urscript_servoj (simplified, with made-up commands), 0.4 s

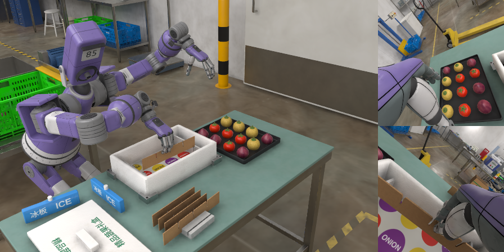R joints 135 19 -94 115 58 -100 107, 511 9 117, 10 -4 -99, 97 -22 11, 0, tips 16 41 124, 22 54 125, 5 52 124, -13 51 121. L joints 134 76 -56 101 85 -99 23, 480 392 302, 0 0 -100, -100 0 0, 96, tips 15 12 123, 21 -106 124, 4 -106 125, -13 -107 122. Torso joints 300. Base. Camera 1219 -1127 905, -42 79 -46, 89 45 -4
right: servoj([2.3533, 0.3241, -1.6374, 2.0102, 1.0095, -1.7441, 1.8592])
right: rq_move(255)
right: set_thumb([0.016, 0.041, 0.124])
right: set_index([0.022, 0.054, 0.125])
right: set_middle([0.005, 0.052, 0.124])
right: set_ring([-0.013, 0.051, 0.121])
left: servoj([2.3427, 1.3273, -0.9702, 1.7624, 1.4866, -1.7251, 0.3947])
left: rq_move(0)
left: set_thumb([0.015, 0.012, 0.123])
left: set_index([0.021, -0.106, 0.124])
left: set_middle([0.004, -0.106, 0.125])
left: set_ring([-0.013, -0.107, 0.122])
set_torso([0.300])
set_base([0.000, 0.000, 0.0000])

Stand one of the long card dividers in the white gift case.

right: servoj([2.3244, 0.3345, -1.6532, 2.0298, 0.9672, -1.7272, 1.8880])
right: set_thumb([0.018, 0.072, 0.107])
right: set_index([0.019, 0.033, 0.115])
right: set_middle([0.005, 0.045, 0.121])
right: set_ring([-0.012, 0.049, 0.121])
